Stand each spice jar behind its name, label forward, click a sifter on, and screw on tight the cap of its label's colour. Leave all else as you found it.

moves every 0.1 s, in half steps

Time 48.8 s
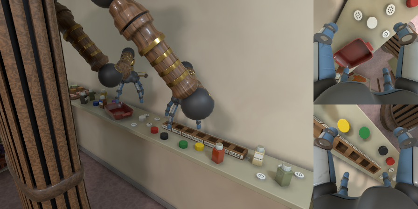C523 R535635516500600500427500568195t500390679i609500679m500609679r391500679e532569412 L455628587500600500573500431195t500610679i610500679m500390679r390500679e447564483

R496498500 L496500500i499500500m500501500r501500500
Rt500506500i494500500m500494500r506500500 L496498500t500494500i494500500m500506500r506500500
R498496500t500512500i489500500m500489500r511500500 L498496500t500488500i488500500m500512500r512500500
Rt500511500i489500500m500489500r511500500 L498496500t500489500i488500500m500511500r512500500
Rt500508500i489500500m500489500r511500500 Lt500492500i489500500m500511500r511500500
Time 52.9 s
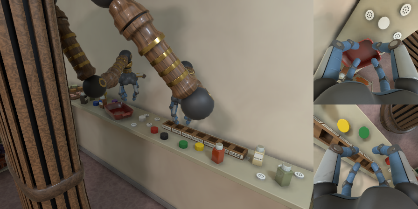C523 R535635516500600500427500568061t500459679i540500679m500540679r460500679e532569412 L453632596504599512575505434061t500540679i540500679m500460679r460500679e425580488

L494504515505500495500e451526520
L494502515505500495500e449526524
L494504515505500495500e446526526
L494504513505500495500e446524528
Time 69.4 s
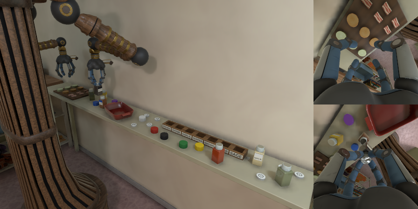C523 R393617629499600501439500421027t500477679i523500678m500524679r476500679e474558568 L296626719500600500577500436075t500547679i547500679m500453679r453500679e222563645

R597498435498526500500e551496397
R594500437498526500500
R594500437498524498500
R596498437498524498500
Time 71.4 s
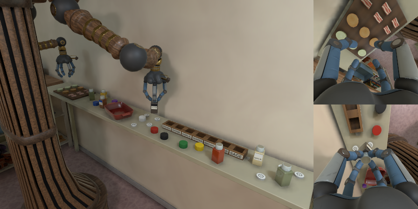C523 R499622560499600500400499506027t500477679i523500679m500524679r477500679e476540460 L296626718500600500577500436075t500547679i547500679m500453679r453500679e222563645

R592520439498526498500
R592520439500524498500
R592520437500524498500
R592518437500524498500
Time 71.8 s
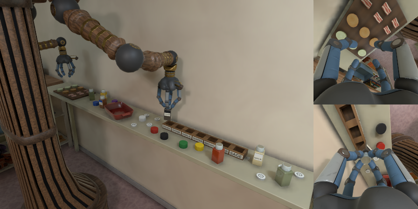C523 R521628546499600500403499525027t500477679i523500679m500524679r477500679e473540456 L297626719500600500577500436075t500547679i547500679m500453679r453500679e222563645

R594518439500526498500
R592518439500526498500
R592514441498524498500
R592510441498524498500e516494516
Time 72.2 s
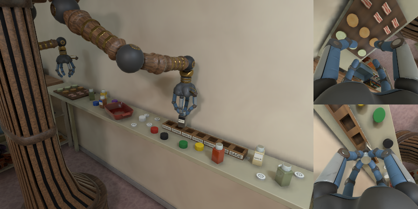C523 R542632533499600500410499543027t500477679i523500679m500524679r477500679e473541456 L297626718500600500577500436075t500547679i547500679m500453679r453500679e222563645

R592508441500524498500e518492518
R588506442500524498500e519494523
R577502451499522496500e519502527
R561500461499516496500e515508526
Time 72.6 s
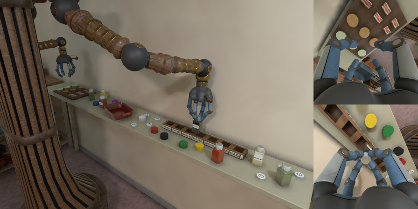C523 R561633520499600500419499558027t500477679i523500679m500524679r477500679e477540461 L297626718500600500577500436075t500547679i547500679m500453679r453500679e222563645

R537498476498510498500
R515496490
R502496498
hold
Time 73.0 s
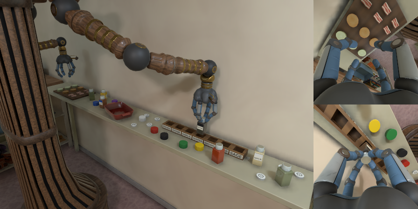C523 R565634518499600500421499561027t500477679i523500679m500524679r477500679e479540464 L297626718500600500577500436075t500547679i547500679m500453679r453500679e222563645

R498496502500500498500
hold
hold
hold
R496496500
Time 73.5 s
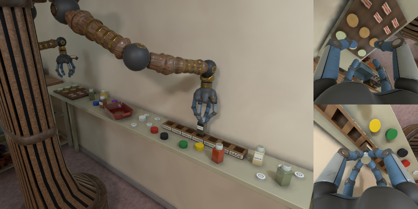C523 R565634518500600500421500561027t500477679i523500679m500524679r477500679e479540463 L297626718500600500577500436075t500547679i547500679m500453679r453500679e222563645

R494496501
hold
hold
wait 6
R498498500
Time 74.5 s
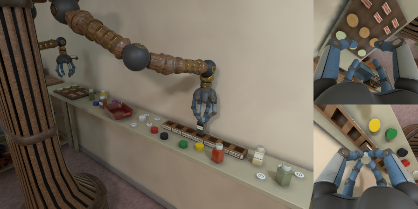C523 R564634518500600500421500561027t500477679i523500679m500524679r477500679e478540463 L297626718500600500577500436075t500547679i547500679m500453679r453500679e222563645

R498502500
R498508498
R498512498500498500500
R496516500
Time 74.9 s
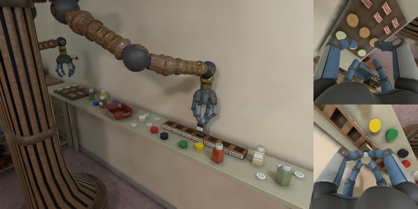C523 R565636518500600500420500560027t500477679i523500679m500524679r477500679e478541464 L297626718500600500577500436075t500547679i547500679m500453679r453500679e222563645

R496518500
R498518500
R498516500
R496516500
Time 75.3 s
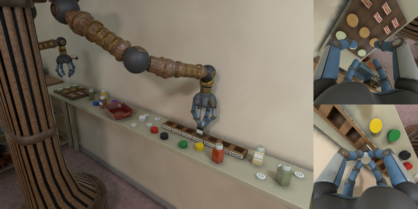C523 R565640518500600500420500560027t500477679i523500679m500524679r477500679e478544466 L297626718500600500577500436075t500547679i547500679m500453679r453500679e222563645

R496514500
R498508500
R498504500
hold
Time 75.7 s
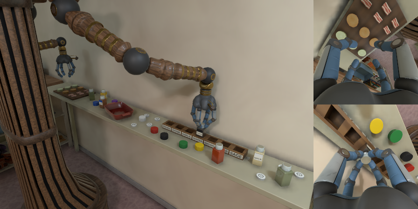C523 R565643518500600500420500560027t500477679i523500679m500524679r477500679e478545467 L297626718500600500577500436075t500547679i547500679m500453679r453500679e222563645

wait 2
Rt500509495i487499493m500486493r513501493
R498494500t500503499i495500498m500495498r504500498
R498492500t500499500i501500500m500501500r499500500
R496490500t500499500i501500500m500501500r499500500
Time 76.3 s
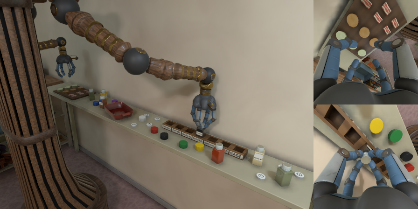C523 R565643518500600500420500560030t500476679i524500679m500525679r475500679e478545467 L297626718500600500577500436075t500547679i547500679m500453679r453500679e222563645

R496484500t500499500i502500500m500501500r499500500
R492474503500498500500t500498499i502500499m500502499r498500499
R476462515500492500500t500494499i505500499m500505499r495500499
R454458533500486500500t500489500i510500500m500510500r490500500e493484477
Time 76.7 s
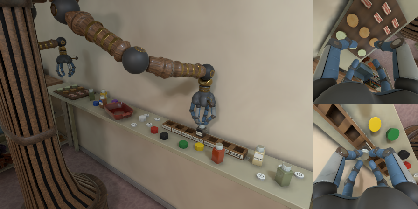C523 R562638520500600500418500558035t500473679i527500678m500528679r473500678e477543464 L297626718500600500577500436075t500547679i547500679m500453679r453500679e222563645

R429472550500478500500t500487500i513500500m500513500r487500500e489490476
R411488568500470500500e488502484
R402496575500466502500e489508491
R400498576502466502500e494508497
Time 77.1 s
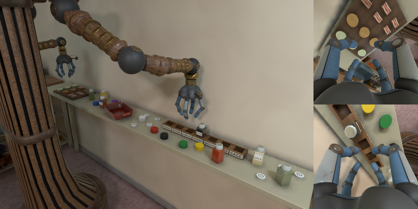C523 R544634534501600500408501539060t500460679i539500678m500540679r460500678e474543459 L296626718500600500577500436075t500547679i547500679m500453679r453500679e222563645

R400500574502466502500
R398500574500464502500
R398500576500464502500
R400498576502466502500
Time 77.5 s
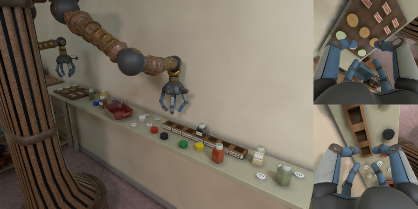C523 R522634551501600500401501513061t500460679i540500678m500541679r460500678e474545460 L297626718500600500577500436075t500547679i547500679m500453679r453500679e222563645

R400498574502466502500
R400500574500466502500
R400500574500466502500
R400498574500466502500
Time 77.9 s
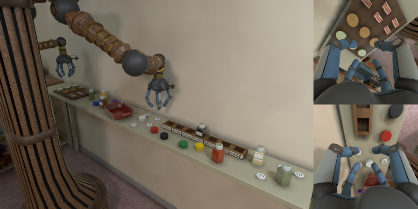C523 R500634568500600500401500486061t500460679i540500678m500541679r460500678e478547468 L296626719500600500577500436075t500547679i547500679m500453679r453500679e222563645

R400498574502466502500
R400500574502466502500
R400500574500466500500
R400498574500466500500
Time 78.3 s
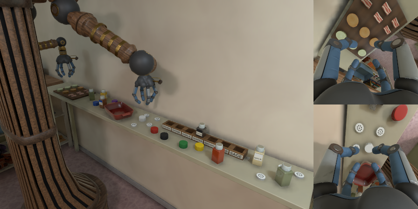C523 R478634586500600499408500461061t500460679i540500678m500541679r460500678e484550483 L296626719500600500577500436075t500547679i547500679m500453679r453500679e222563645

R400498574502466502500
R400498574502466502500
R402500575500466500500
R402500573500466500500
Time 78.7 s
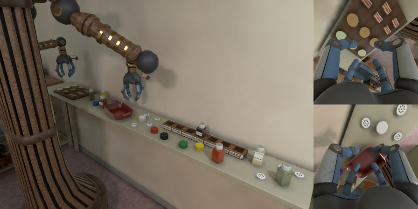C523 R456634603500600499422500438061t500460679i540500678m500541679r460500678e488553505 L296626719500600500577500436075t500547679i547500679m500453679r453500679e222563645

R400498572502466502500e496522610
R400498572502466502500
R402500573502466500500
R402498573502466500500
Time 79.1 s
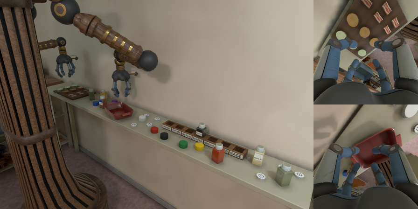C523 R434634620500600499441499419061t500460679i540500678m500541679r460500678e487557531 L296626719500600500577500436075t500547679i547500679m500453679r453500679e222563645

R400498572502466500500
R400498572502466502500
R402500573502466502500
R404500573502466500500
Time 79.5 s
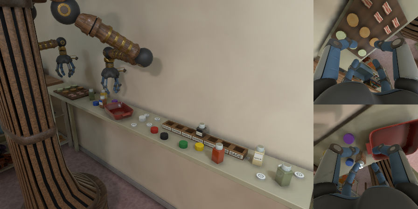C523 R411634637500600499465499406061t500460679i540500678m500541679r460500678e479558559 L296626719500600500577500436075t500547679i547500679m500453679r453500679e222563645

R402498573502466500500
R402498573502466500500
R404498573504466502500
R404498573504466502500
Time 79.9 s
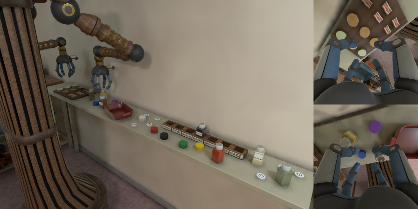C523 R389634654500600498491498400061t500460679i540500678m500541679r460500678e465555584 L296626719500600500577500436075t500547679i547500679m500453679r453500679e222563645

R404498573504466500500
R406498573502468500500
R415496566502470502500
R431496556504476502500
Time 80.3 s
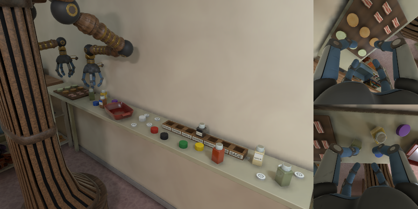C523 R368634670500600498516498401061t500460679i540500678m500541679r460500678e446551604 L296626719500600500577500436075t500547679i547500679m500453679r453500679e222563645

R457498535504484500500
R482496516504492500500
R498496504
hold
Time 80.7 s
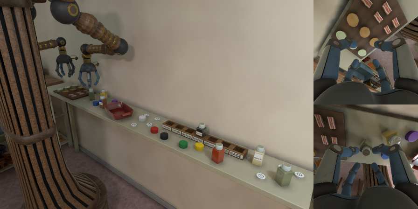C523 R361634676500600499524499403061t500460679i540500678m500541679r460500678e439550608 L296626719500600500577500436075t500547679i547500679m500453679r453500679e222563645

hold
hold
hold
hold
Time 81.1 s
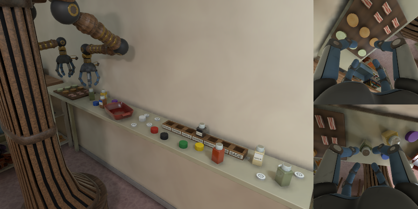C523 R361634676500600500524500403061t500460679i540500678m500541679r460500678e440550608 L296626719500600500577500436075t500547679i547500679m500453679r453500679e222563645

R502500496
R505500495
hold
hold
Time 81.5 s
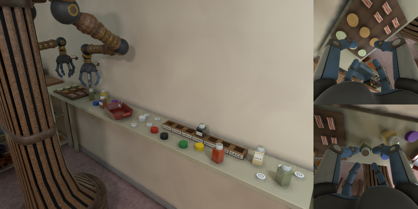C523 R362634676500600500524500403061t500460679i540500678m500541679r460500678e440550608 L296626719500600500577500436075t500547679i547500679m500453679r453500679e222563645

hold
hold
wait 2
R500504498t500504500i496500500m500496500r504500500
R500512498
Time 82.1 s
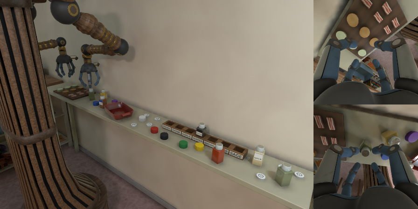C523 R362635676500600500524500403057t500462679i538500678m500539679r461500678e440550608 L296626719500600500577500436075t500547679i547500679m500453679r453500679e222563645

R498522498t500504500i496500500m500496500r504500500
R498528498t500504500i496500500m500495500r504500500
R499532496t500504500i496500500r504500500
R500532496t500504500i496500500m500495500r504500500
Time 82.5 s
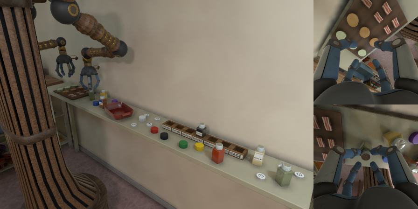C523 R361642676500600499524499403047t500467679i533500679m500534679r466500678e438553607 L296626719500600500577500436075t500547679i547500679m500453679r453500679e222563645

R500524496t500504500i496500500m500495500r504500500
R502514498t500504500i496500500m500495500r504500500
R500506496t500504500i496500500m500495500r504500500
Rt500504500i496500500m500495500r504500500
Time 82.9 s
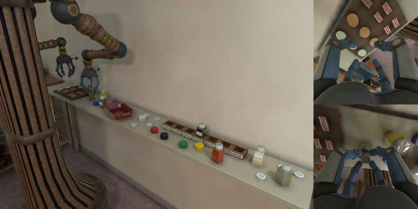C523 R361645676500600500524500403036t500472679i529500679m500528679r471500679e437555607 L296626719500600500577500436075t500547679i547500679m500453679r453500679e222563645

Rt500504500i496500500m500495500r504500500
R500498498t500504500i495500500m500495500r504500500
Rt500504500i495500500m500495500r505500500
Rt500499500i495500500m500500499r505500500
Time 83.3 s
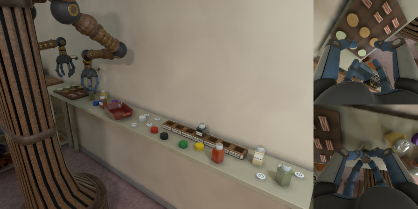C523 R361645676500600500524500403030t500476679i525500679m500525680r475500679e437555607 L296626719500600500577500436075t500547679i547500679m500453679r453500679e222563645

Ri500500499m500500499r505500500
Rt500506497i493500496m500492496r506500497
Rt500511495i486500493m500484493r512500493
Rt500510496
R500496496e497492508
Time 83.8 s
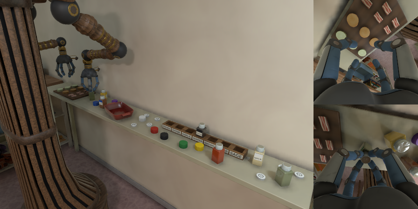C523 R361645676500600500524500403027t500477678i524500679m500523679r477500678e437555607 L296626719500600500577500436075t500547679i547500679m500453679r453500679e222563645

R500484496
R502468496
R507438493500504500500
R516408486500510500500i486500493m501485493r512501494
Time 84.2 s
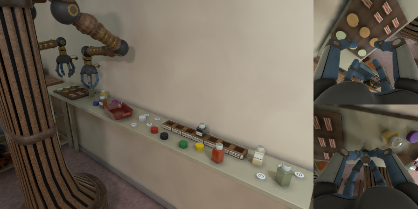C523 R363635675500600500521500402027t500477679i524500679m500523679r477500678e440551607 L296626719500600500577500436075t500547679i547500679m500453679r453500679e222563645

R538398468500526500500t500511495i484500492m501483492r514501493
R565404450498544500500t500512494i483500491m501482491r516501492e571482464
R585434434498558500500i482500490m500481490r516501491e580502441
R596464425498566500500t500512494e578522421
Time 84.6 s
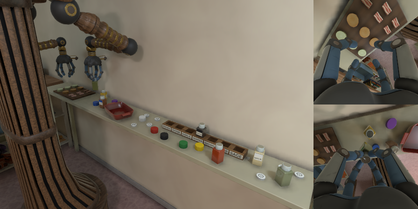C523 R378618664500600501485501401027t500477679i524500679m500523679r477500678e456549598 L296626719500600500577500436075t500547679i547500679m500453679r453500679e222563645

R601486420498570500500e570534408
R600494422498570500500e563536401
R598500422496570500500e553540396
R598500422496570500500e551530394
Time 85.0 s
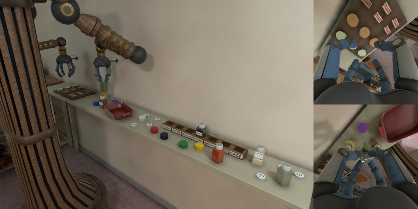C523 R400617647499600501437500423027t500477679i524500679m500523679r477500678e471557575 L296626719500600500577500436075t500547679i547500679m500453679r453500679e222563645

R600500422498570500500e559500396
R600500422498570500500e553496394
R601500420498570500500e551486394
R601500420496570500500e546484391
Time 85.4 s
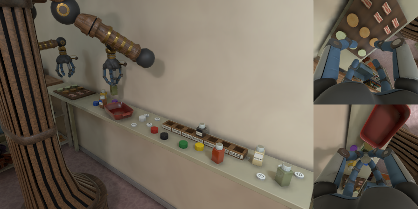C523 R422617630499600501406500466027t500477679i524500679m500523679r477500678e483557549 L296626719500600500577500436075t500547679i547500679m500453679r453500679e222563645

R603500420496570500500e526500384
R600500422498570500500e509514376
R598502422498570500500e499514379
R600504422498570500500e510482386
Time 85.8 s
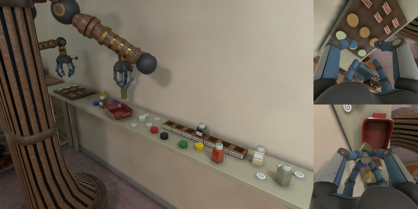C523 R444618613499600501402499519027t500477679i524500679m500523679r477500678e486559521 L296626719500600500577500436075t500547679i547500679m500453679r453500679e222563645

R600508422498570500500m501480489r515501492e508476390
R603510420498570500500
R600512422498570500500
R598514422498568498500
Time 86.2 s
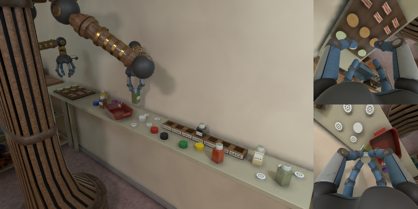C523 R466620596499600501426499568027t500477679i524500679m500523679r477500678e483558495 L296626719500600500577500436075t500547679i547500679m500453679r453500679e222563645

R598518423498568498500
R598522423498568500500
R598524423500568500500
R598522423500568498500
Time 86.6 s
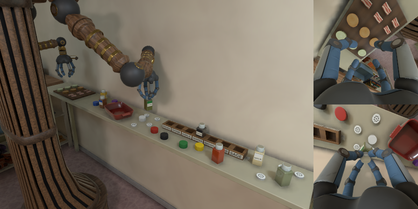C523 R489626579499600501471499596027t500477679i524500679m500523679r477500678e473562477 L296626719500600500577500436075t500547679i547500679m500453679r453500679e222563645

R598522423498568498500
R598520423498568498500
R596518423498568498500
R598516425498570498500t500513493m500480490r514501493e478512485
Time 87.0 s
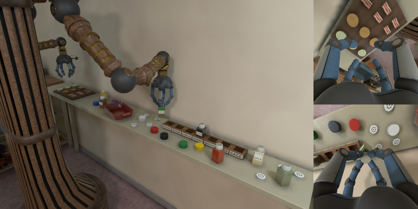C523 R511630561499600500524500597027t500477679i524500679m500523679r477500678e464566469 L296626719500600500577500436075t500547679i547500679m500453679r453500679e222563645

R598512425500570498500e487508492
R596510425500566498500e492506497
R587506432498560498500e500502502
R571502444498550498500
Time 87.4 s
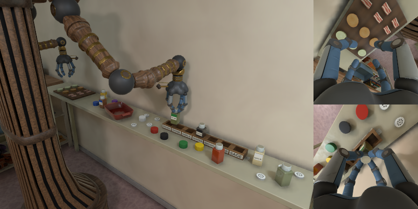C523 R531633546499600500568500574027t500477678i524500679m499523679r477500678e462567468 L297626718500600500577500436075t500547679i547500679m500453679r453500679e222563645

R545500465500532498500
R522498483500516498500
hold
hold
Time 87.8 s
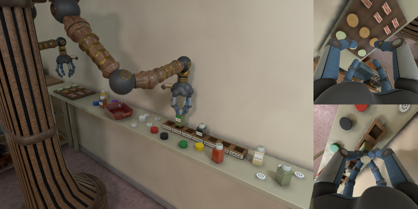C523 R536633542500600501576500565027t500477678i524500679m499523679r477500678e462568468 L297626718500600500577500436075t500547679i547500679m500453679r453500679e222563645

R498496502498500498500
hold
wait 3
Rt499513493i482500491m501479489r514501493
R496498500
